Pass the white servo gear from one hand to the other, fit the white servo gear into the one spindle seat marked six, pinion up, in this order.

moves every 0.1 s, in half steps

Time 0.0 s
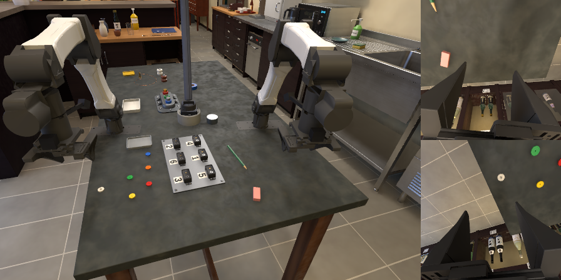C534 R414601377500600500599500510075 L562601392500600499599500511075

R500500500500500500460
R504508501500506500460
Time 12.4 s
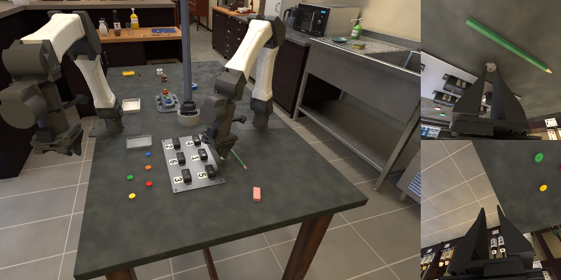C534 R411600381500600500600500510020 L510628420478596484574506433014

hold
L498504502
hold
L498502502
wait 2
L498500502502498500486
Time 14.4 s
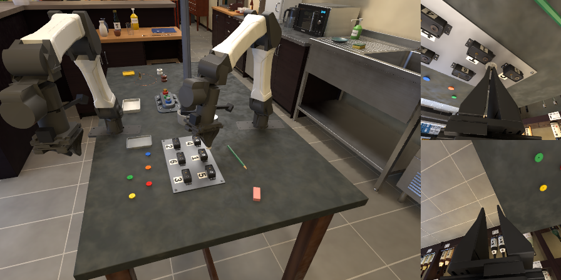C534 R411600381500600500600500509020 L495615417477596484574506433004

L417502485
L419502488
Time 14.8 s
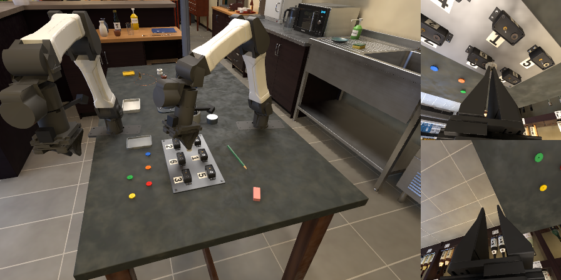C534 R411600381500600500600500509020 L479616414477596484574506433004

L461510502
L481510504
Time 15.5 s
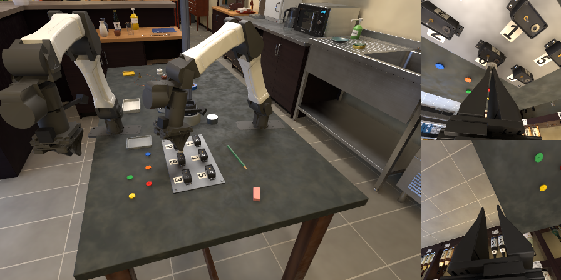C534 R411600381500600500600500509020 L474617414477596484574506433004

L497506504
L497506504502498498500
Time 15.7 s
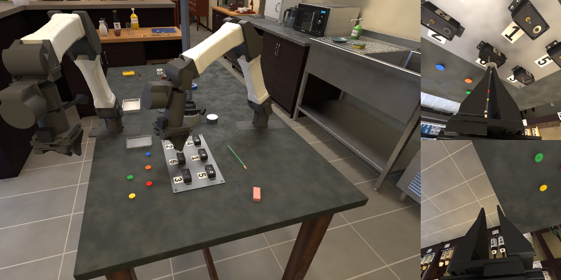C534 R411600381500600500600500509020 L474617415477596484574506433004

L497504504
L497504505
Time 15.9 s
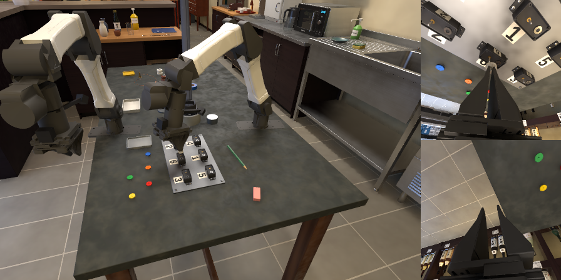C534 R411599381500600500600500509020 L474618415478596485574507433004

L499502504
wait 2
L499504504
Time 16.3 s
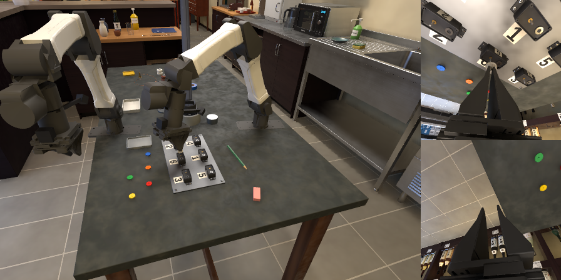C534 R411599381500600500600500509020 L473618415478596485574507433004

L499506506
L499508504
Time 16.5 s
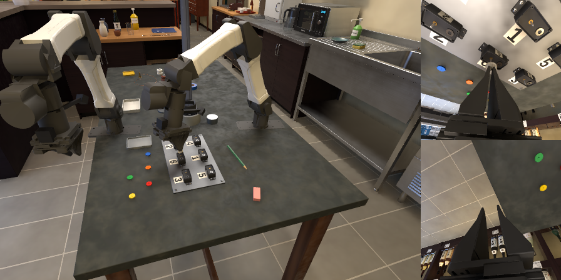C534 R411599381500600500600500509020 L473618416478596485574507433004

L500510502
L498510500
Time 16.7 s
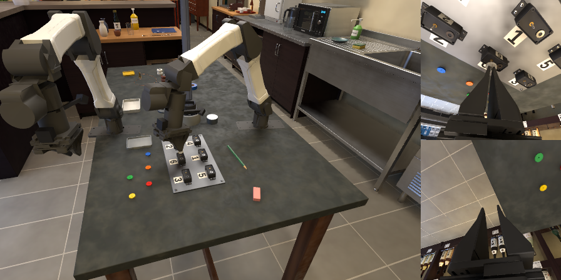C534 R411599381500600500600500509020 L473619416478596485574507433004

L498508500
L498508500
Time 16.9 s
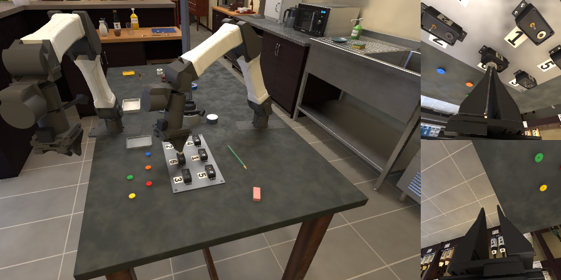C534 R411599381500600500600500509020 L473619416478596485574507433004

L500510500
hold
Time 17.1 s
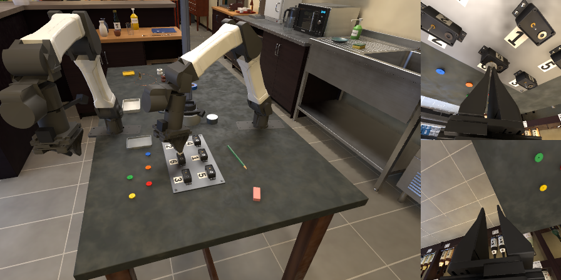C534 R411599381500600500600500509020 L473620416478596485574507433004

hold
hold
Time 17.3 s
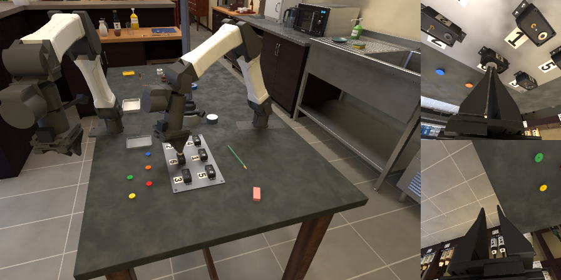C534 R411599381500600500600500509020 L473620416478596485574507433004

L500506500500498498508
L500510500
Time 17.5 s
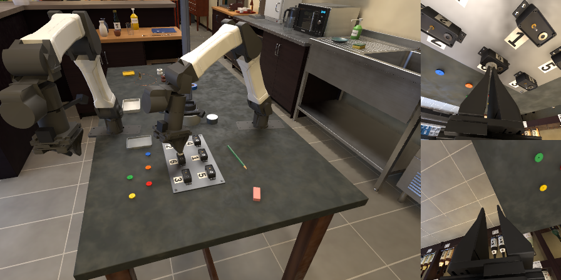C534 R411599381500600500600500509020 L473621416478596485574506433005

L500512500
L500512500500500500508
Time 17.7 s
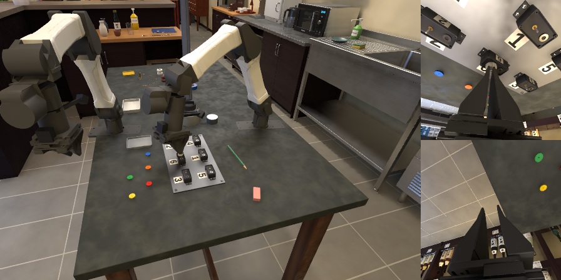C534 R411599381500600500600500509020 L473622416478596485574506433005

L500514500
L500514500
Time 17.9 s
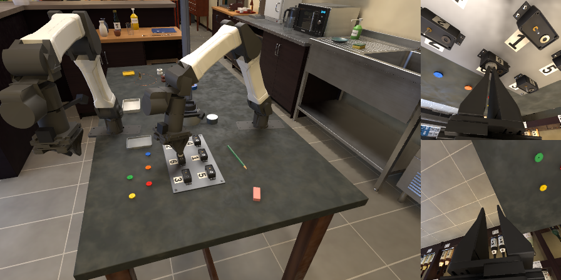C534 R411599381500600500600500509020 L473622416478596485574506433005

hold
hold
L500506500
L500502500
L500500500
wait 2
L502502500500500500511
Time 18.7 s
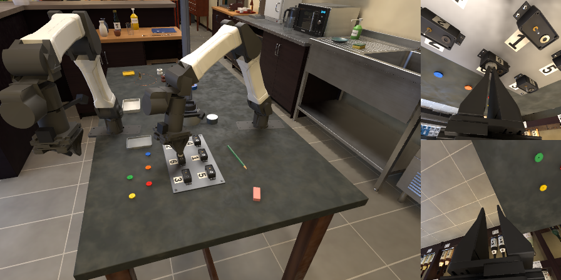C534 R411599381500600500600500509020 L473622416478596485574506433005

hold
hold
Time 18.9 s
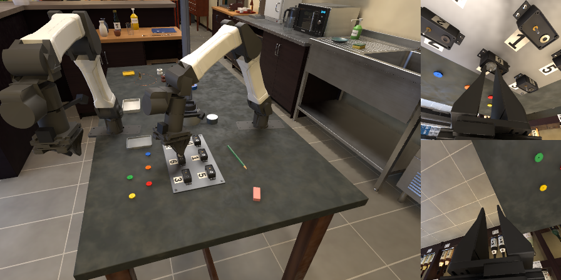C534 R411599381500600500600500509020 L473622416478596484574506433016

L502502502502500498500
L502490502
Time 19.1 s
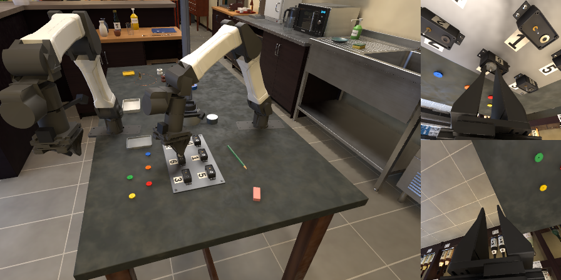C534 R411599381500600500600500509020 L473622416478596485574506433016

L502468502
L516448501502500498500
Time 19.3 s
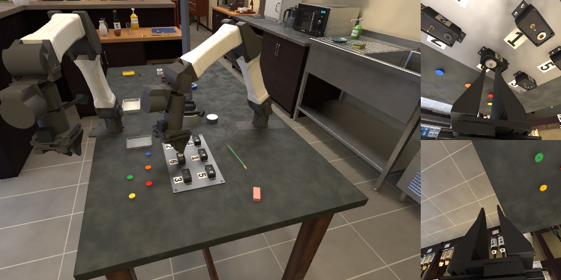C534 R411599381500600500600500509020 L474619416479596485575506434016

L542434502505500495500
L573438504508500489500
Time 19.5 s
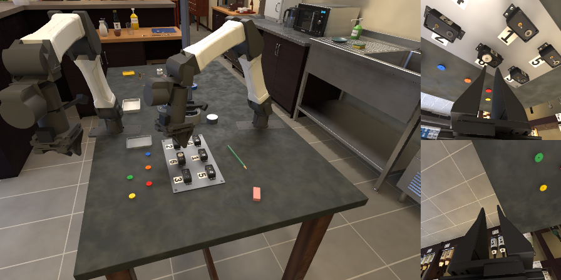C534 R411599381500600500600500509020 L478613416481597487575506434016

L596456507509500485500
L611472508511502486500
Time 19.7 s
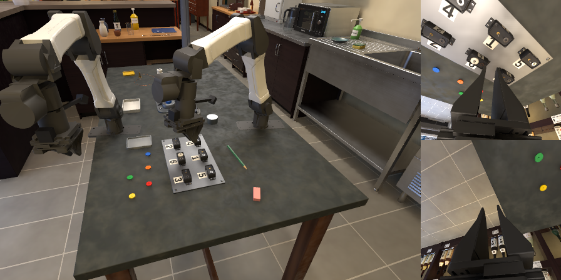C534 R411599381500600500600500509020 L488609416485598489575504434016

L617478505511502486500
L618480503511502484500
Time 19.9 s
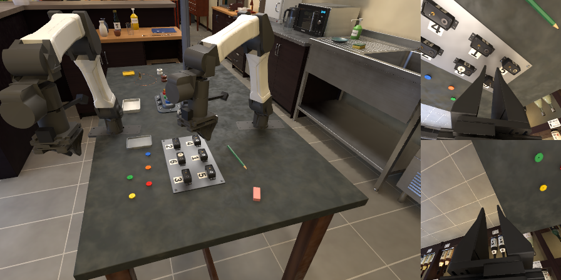C534 R411599381500600500600500509020 L499607416490599493575503434016

L618482503511502484500
L609484505511500486500
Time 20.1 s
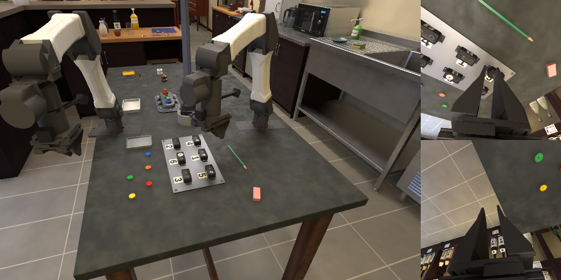C534 R411599381500600500600500509020 L510606417495600497575501434016

L589488505509500487500
L560492504
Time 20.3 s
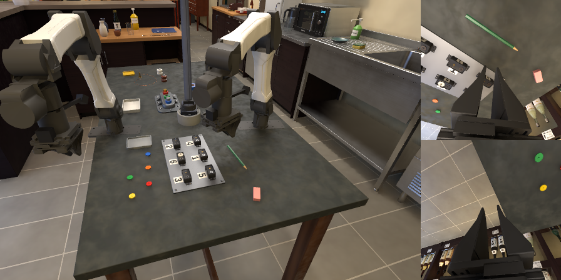C534 R411599381500600500600500509020 L517605417499600499575500434016

L532496502
hold
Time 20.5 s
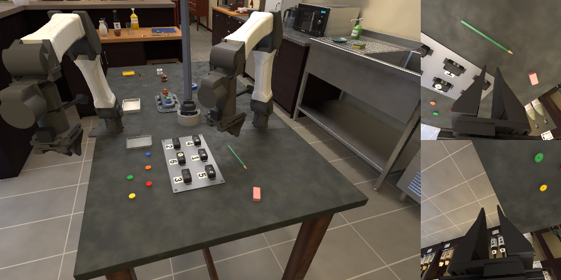C534 R411599381500600500600500509020 L519605417499600500575500434016

hold
L502500500500502498500
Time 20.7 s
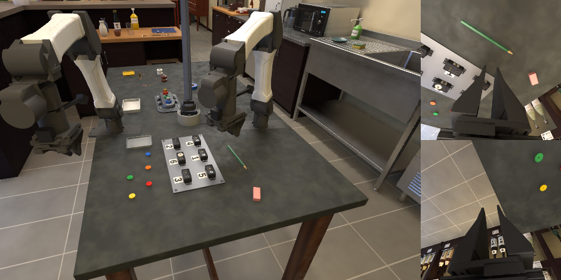C534 R411599381500600500600500509020 L519605417499600500575500434016

hold
hold
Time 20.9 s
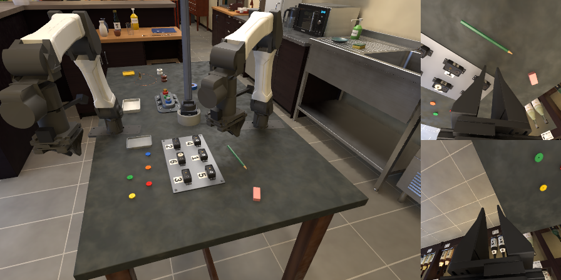C534 R411599381500600500600500509020 L519605417500600500575500434016

hold
hold
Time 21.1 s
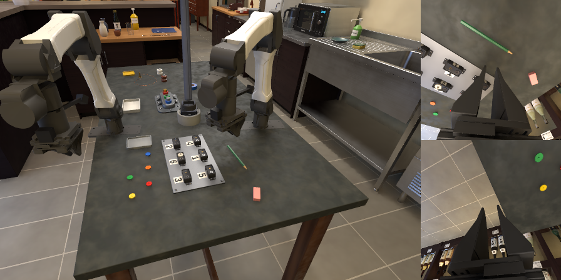C534 R411599381500600500600500509020 L519605417500600500575500434016

hold
hold
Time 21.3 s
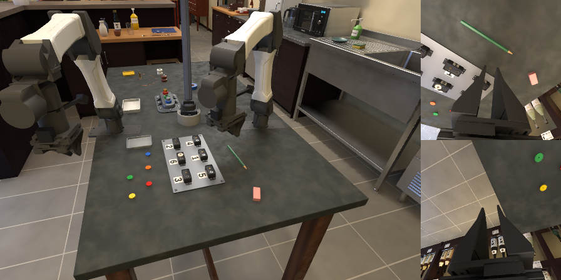C534 R411599381500600500600500509020 L519605417500600500575500434016

done
